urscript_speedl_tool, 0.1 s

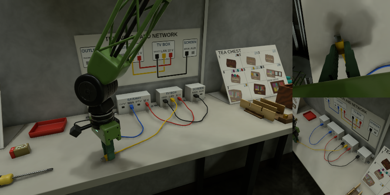R -141 361 420, 0 100 0, -63 0 78, 15. Base. Camera 361, -2 35 94, 100 6 0

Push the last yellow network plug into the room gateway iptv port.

speedl(in_tool([0.000, 0.000, -0.020, 0.00, 0.00, 0.00]), a=5)
rq_move(255)
set_base([0.000, 0.000, 0.00])
